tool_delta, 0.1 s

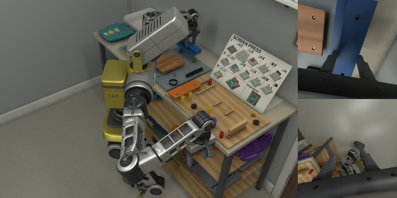R 179 995 768, 0 100 0, -87 0 -50, 60. L 263 1127 1809, 0 100 1, 82 0 58, 49. Base. Camera 2051, 0 66 75, 100 1 0

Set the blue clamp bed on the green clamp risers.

R500500500 L500500517500500500486 B500500500
